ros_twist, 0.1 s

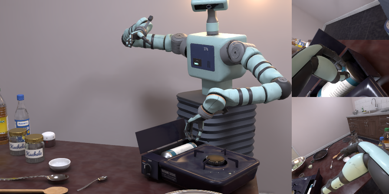R 450 -36 468, 9 88 -47, 99 -12 -3, 81, tips 13 -10 103, 18 89 104, 3 90 105. L 423 350 104, 12 8 -99, -27 96 4, 13, tips 12 -27 105, 18 -52 105, 3 -52 105. Camera 1390 1500 615, -52 -82 -22, -85 53 1

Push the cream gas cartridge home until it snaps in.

right_twist: {linear: {x: 0.000, y: 0.000, z: 0.000}, angular: {x: 0.00, y: 0.00, z: 0.00}}
right_gripper: {position: 0.081}
right_thumb: {thumb_x: 0.000, thumb_y: 0.000, thumb_z: 0.000}
right_index: {index_x: 0.000, index_y: 0.000, index_z: 0.000}
right_middle: {middle_x: 0.000, middle_y: 0.000, middle_z: 0.000}
left_twist: {linear: {x: -0.063, y: 0.004, z: -0.027}, angular: {x: -0.12, y: 0.00, z: 0.05}}
left_gripper: {position: 0.013}
left_thumb: {thumb_x: 0.000, thumb_y: 0.000, thumb_z: 0.000}
left_index: {index_x: 0.000, index_y: 0.000, index_z: 0.000}
left_middle: {middle_x: 0.000, middle_y: 0.000, middle_z: 0.000}
